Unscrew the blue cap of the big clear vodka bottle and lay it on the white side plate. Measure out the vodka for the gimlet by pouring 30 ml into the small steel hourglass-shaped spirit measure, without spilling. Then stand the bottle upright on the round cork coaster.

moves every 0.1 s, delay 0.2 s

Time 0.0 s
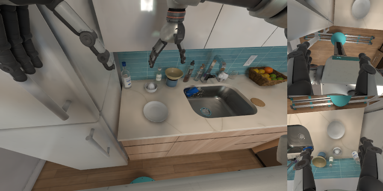C547 R530555357500600500400500491126t500425645i523574647m500574647r477574647e605510317 L468524294500600500600500510126t500576645i523426647m500426647r477426647e390484270

hold
R499505500499502503500
R496512499498505507500
R495519498497508511500
R495522498497510513500
R495523498497511514500
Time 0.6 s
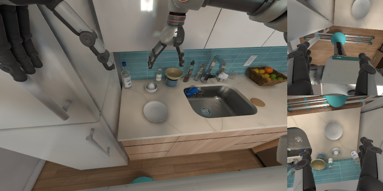C547 R529560356490600497400490498126t500425645i523574647m500574647r477574647e609514318 L468524294500600500600500510126t500576645i523426647m500426647r477426647e390484270

R494523498496511515500
R494522498496510514500e520518495
R495520498496511514500
R496519497495511514500
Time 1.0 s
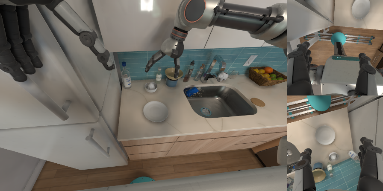C547 R526569355471596495405472513126t500425645i523574647m500574647r477574647e616521317 L468524294500600500600500510126t500576645i523426647m500426647r477426647e390484270

R497519498495511513500
R498518499496512513500
R499517499496512513500
R501517499495511513500
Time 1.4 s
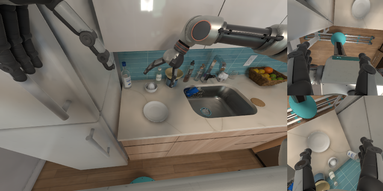C547 R524578355450586496418454534126t500425645i523574647m500574647r477574647e627531313 L468524294500600500600500510126t500576645i523426647m500426647r477426647e390484270

R501516500495512512500
R502515501495512512500
R503514501495512512500
R504513501495512512500e515512486
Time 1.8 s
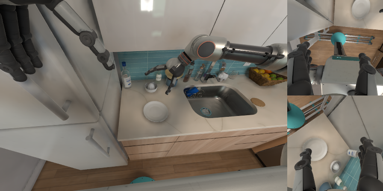C547 R523584355436577500433444549126t500425645i523574647m500574647r477574647e633538310 L468524294500600500600500510126t500576645i523426647m500426647r477426647e390484270

R506513502495512512500
R507513503495512512500
R508513503495513512500
R509512503495513512500
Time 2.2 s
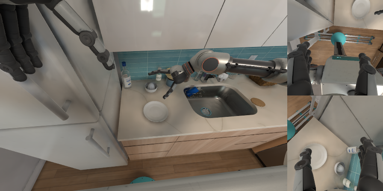C547 R525589356424564507454439564126t500425645i523574647m500574647r477574647e640544304 L468524294500600500600500510126t500576645i523426647m500426647r477426647e390484270

R511512504494512512500
R512512505494512511500
R513511505495513511500
R515511505495513511500
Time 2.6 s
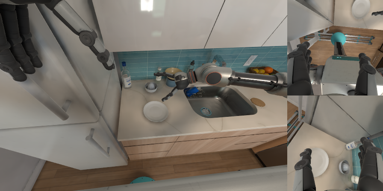C547 R529594357416551518479439576126t500425645i523574647m500574647r477574647e645550297 L468524294500600500600500510126t500576645i523426647m500426647r477426647e390484270

R517511505495513511500
R518510506496513511500
R519510507496513511500
R517509506496511510500e508517483 Le500500501
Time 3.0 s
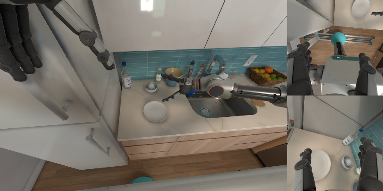C547 R537599361413537533508445583126t500425645i523574647m500574647r477574647e651556287 L468524294500600500600500510126t500576645i523426647m500426647r477426647e390484270

R515507504497509508500e507525482 Le500500501
R513506503497508507500e505528482 Le500500500
R513505503498508507500e505529481
R514505503498508506500
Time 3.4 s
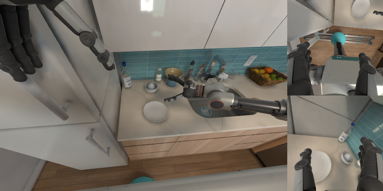C547 R543602363414529543525451584126t500425645i523574647m500574647r477574647e653562282 L468524294500600500600500510126t500576645i523426647m500426647r477426647e390485270

R515506503498508506500
R516506504498508507500
R518506505498508508500
R521506505498510509500
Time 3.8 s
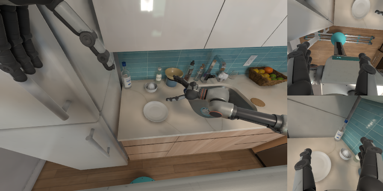C547 R549604364418523552539457581126t500425645i523574647m500574647r477574647e655575273 L468524294500600500600500510126t500576645i523426647m500426647r477426647e390485270

R523507505498511509500
R528508504497512510500
R531507504497513511500
R534507504498514511500
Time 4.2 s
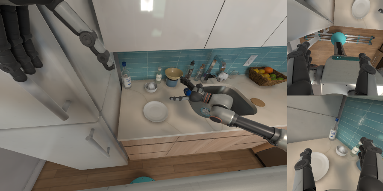C547 R559607366424515563556466576126t500425645i523574647m500574647r477574647e654587263 L468524294500600500600500510126t500576645i523426647m500426647r477426647e390485270

R536506503498515512500
R537504501499515512500
R538503500500515512500
R538502499500514511500
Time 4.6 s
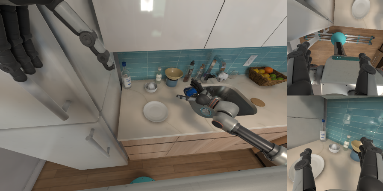C547 R575609368437505577575481563126t500425645i523574647m500574647r477574647e649602248 L468524294500600500600500510126t500576645i523426647m500426647r477426647e390485270

R538502498500514511500
R535501498501513510500
R529500498501511508500
R517500499501506505500
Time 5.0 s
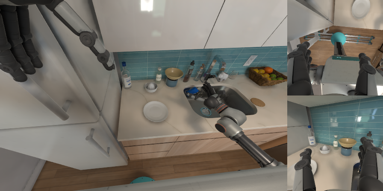C547 R593610368454496589589495546126t500425645i523574647m500574647r477574647e640614234 L468524294500600500600500510126t500576645i523426647m500426647r477426647e390485270

R505500500500502502500
R500500501500501501500
hold
hold
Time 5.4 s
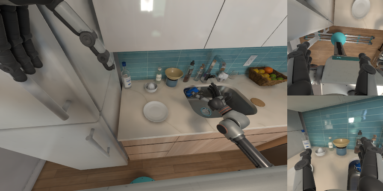C547 R599610367462493592592500538126t500425645i523574647m500574647r477574647e634619229 L468524294500600500600500510126t500576645i523426647m500426647r477426647e390485270

hold
hold
B500496502
B500485509
B500471517
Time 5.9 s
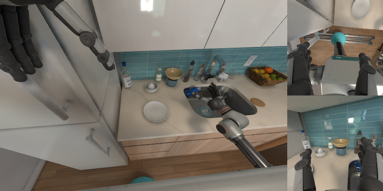C547 R599610367462493592592500538126t500425645i523574647m500574647r477574647e634620229 L468524294500600500600500510126t500576645i523426647m500426647r477426647e391485270

B499462522
B499463521
B499475515
B499490508
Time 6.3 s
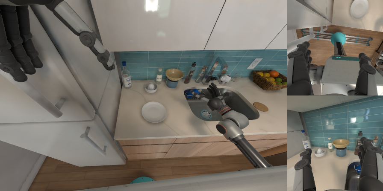C547 R599610367462493592592500538126t500425645i523574647m500574647r477574647e632620229 L468524294500600500600500510126t500576645i523426647m500426647r477426647e389485271

B500496510
B499492522
B498484536
B498477548
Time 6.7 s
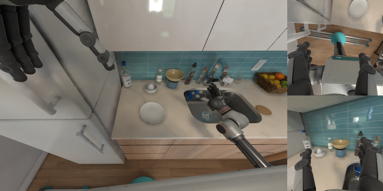C547 R600609367462493592592500538126t500425645i523574647m500574647r477574647e636620229 L468524294501600500600499510126t500576645i523426647m500426647r477426647e392484270

B496472558
B494469566
B493467571
B490466574
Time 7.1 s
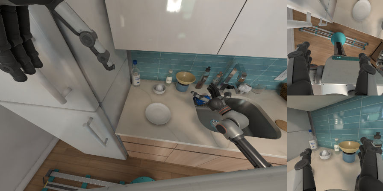C547 R598610368462492592592500538126t500425645i523574647m500574647r477574647e632620230 L468524294500600500600500510126t500576645i523426647m500426647r477426647e388485270

B488467573
B488469569
B487473563
B487477556
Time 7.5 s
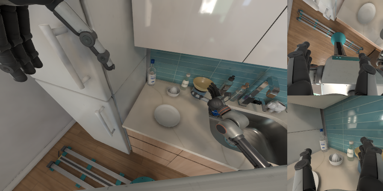C547 R599610367462493592592500538126t500425645i523574647m500574647r477574647e633620226 L468524294501600500600499510126t500576645i523426647m500426647r477426647e390485274

B489482546
B491487534
B495493520
B498498508
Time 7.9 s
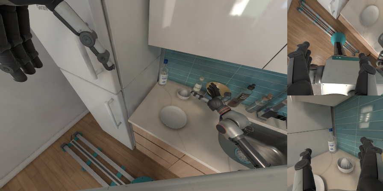C547 R599610368462493592592500538126t500425645i523574647m500574647r477574647e633620230 L468524294500600500600500510126t500576645i523426647m500426647r477426647e390485270

hold
hold
hold
hold
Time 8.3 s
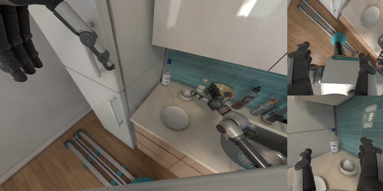C547 R599610367462493592592500538126t500425645i523574647m500574647r477574647e633620229 L468524294500600500600500510126t500576645i523426647m500426647r477426647e390485270

hold
hold
hold
hold
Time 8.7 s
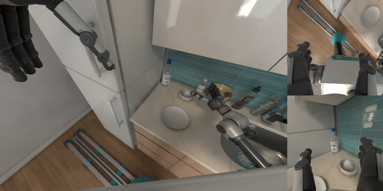C547 R599610367462493592592500538126t500425645i523574647m500574647r477574647e633620229 L468524294500600500600500510126t500576645i523426647m500426647r477426647e390485270

hold
hold
hold
R494505512499500499500t500503500i500497500m500497500r500497500
R488510525497500499500t500505500i500495500m500495500r500495500
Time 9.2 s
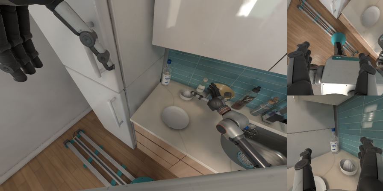C547 R599610367462493592592500538126t500425645i523574647m500574647r477574647e633620229 L468524294500600500600500510126t500576645i523426647m500426647r477426647e390485270

R484513534496500499500
R482515538495500498500t500504500i500496500m500496500r500496500
R481516539495500498500i500499500m500499500r500499500
R481516539495499498500t500506502i500497501m500497501r500497501
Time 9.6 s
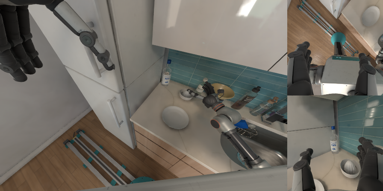C547 R593614379462497592592500538121t500429645i523569647m500569647r477569647e627627243 L468524294500600500600500510126t500576645i523426647m500426647r477426647e390484270

R481516539495499498500t500500499i500499500m500499500r500499500
R481516539495500498500t500503501i500498500m500498500r500498500
R481516539495500498500t500512502i500494501m500494501r500494501
R481516539495500497500t500501500i500500499m500500499r500500499
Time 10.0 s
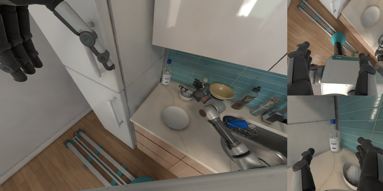C547 R585622396461505592592500539116t500433646i523566647m500566647r477566647e619630261 L468524294500600500600500510126t500576645i523426647m500426647r477426647e390484270

R481516539495500497500t500508501i500497501m500497501r500497501
R481515538495500498500t500494498i500503499m500503499r500503499
R484514533495500499500
R487511526496500499500
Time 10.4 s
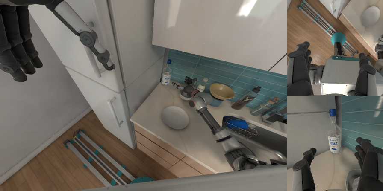C547 R576629414460512591592500540107t500439647i523563648m500563648r477563648e610629279 L468524294500600500600500510126t500576645i523426647m500426647r477426647e390484270

R493506515
hold
hold
hold
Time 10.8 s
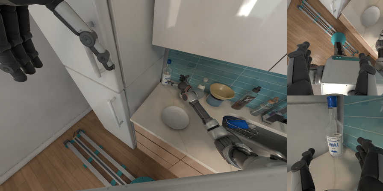C547 R571633423460517590592500540115t500433645i523566647m500566647r477566647e606628286 L468524294500600500600500510126t500576645i523426647m500426647r477426647e390484270

R496503510t500503500i500497500m500497500r500497500
R491507521t500504500i500498500m500498500r500498500
R489509526499500499500t500513502i500494501m500494501r500494501
R489509527t500501500i500499500m500499500r500499500
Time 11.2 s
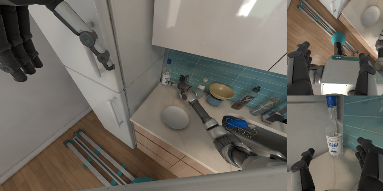C547 R570634426460517590592500540112t500434645i523564647m500564647r477564647e603626291 L468524294500600500600500510126t500576645i523426647m500426647r477426647e390485271

R489508526t500508502i500495501m500495501r500495501
R489508525t500496499i500500499m500500499r500500499
R489508526t500502500i500498500m500498500r500498500
R489508526t500496498i500502499m500502499r500502499
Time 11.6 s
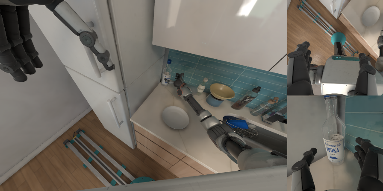C547 R565638438460518590592500540102t500441647i523561647m500561647r477561647e598620302 L468524294500600500600500510126t500576645i523426647m500426647r477426647e390484270

R488508524
R489507521
R496504514i500501500m500501500r500501500
R503501506499501499500t500499500
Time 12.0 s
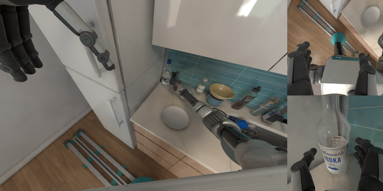C547 R559641448460517590592500540106t500438645i523561646m500561646r477561646e594607315 L468524294500600500600500510126t500576645i523426647m500426647r477426647e390484270

hold
Rt500502500i500498500m500498500r500498500
Rt500506500i500495500m500495500r500495500
Rt500505500i500495500m500495500r500495500
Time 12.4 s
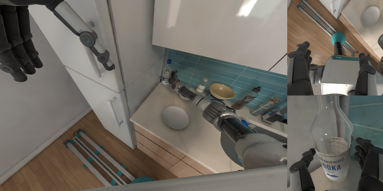C547 R560641451461518590592500539108t500437645i523562646m500562646r477562646e594604318 L468524294500600500600500510126t500576645i523426647m500426647r477426647e390485270

Ri500495500m500495500r500495500
Rt500502500i500494500m500494500r500494500
Ri500494500m500494500r500494500
Rt500502500i500494500m500494500r500494500
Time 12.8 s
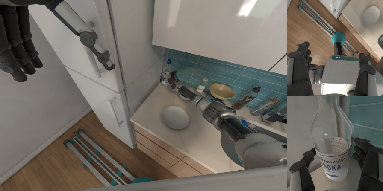C547 R560642451461518590592500539098t500441645i523557646m500557646r477557646e594604318 L468524294500600500600500510126t500576645i523426647m500426647r477426647e390485270

Rt500503500i500494500m500494500r500494500
Rt500504500i500494500m500494500r500494500
Rt500504500i500494500m500494500r500494500
Rt500505500i500494500m500495500r500495500
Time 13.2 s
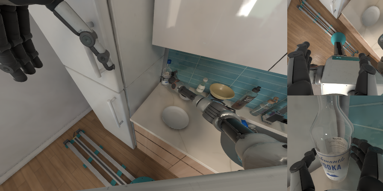C547 R559642451461518590592500540088t500443645i523549646m500549646r477549646e594604318 L468524294500600500600500510126t500576645i523426647m500426647r477426647e390485270

Rt500505500i500494500m500494500r500494500
Rt500505500i500495500m500495500r500495500
Rt500505500i500500501m500499500r500495500
Rt500502500i500499500m500499500r500499500
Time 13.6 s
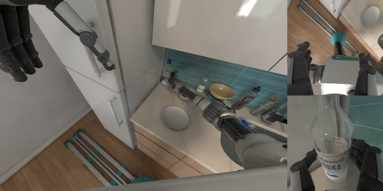C547 R560642451461518590592500539079t500447645i523544646m500544646r477544646e594604318 L468524294500600500600500510126t500576645i523426647m500426647r477426647e390485270

Rt500516500i500492500m500492500r500493500
Rt500529497i500485499m500485499r500486499
Rt500537493i500481497m500480497r500481497
Rr500481497
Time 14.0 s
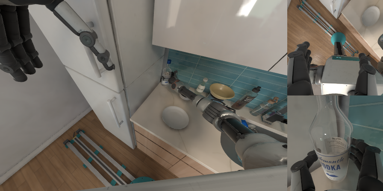C547 R559642451461518590592500540074t500451645i523543647m500542646r477542646e594604318 L468524294500600500600500510126t500576645i523426647m500426647r477426647e390485270

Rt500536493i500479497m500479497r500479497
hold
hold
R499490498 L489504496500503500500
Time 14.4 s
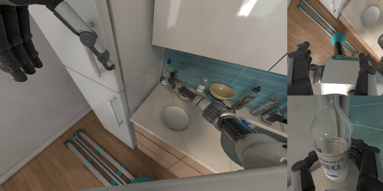C547 R559642451461518590592500540072t500452645i523542647m500542646r477542646e594604318 L468524294500600500600500510126t500576645i523426647m500426647r477426647e390485270

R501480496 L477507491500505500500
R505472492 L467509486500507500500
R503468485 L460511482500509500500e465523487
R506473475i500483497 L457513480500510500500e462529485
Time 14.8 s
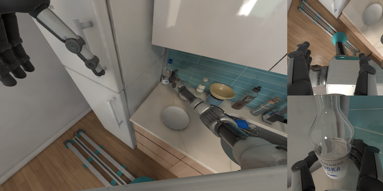C547 R560636449461519590592500540072t500452645i523540647m500542646r477541646e592612311 L459527291500600500600500503126t500576645i523426647m500426647r477426647e382489266

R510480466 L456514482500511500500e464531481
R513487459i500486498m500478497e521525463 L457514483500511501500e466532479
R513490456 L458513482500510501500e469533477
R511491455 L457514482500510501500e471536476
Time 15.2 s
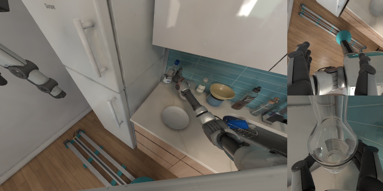C547 R564628438462519590592500539072t500453645i523538647m500542646r477541646e595621302 L443532285501600500599499488126t500576645i523426647m500426647r477426647e369499260

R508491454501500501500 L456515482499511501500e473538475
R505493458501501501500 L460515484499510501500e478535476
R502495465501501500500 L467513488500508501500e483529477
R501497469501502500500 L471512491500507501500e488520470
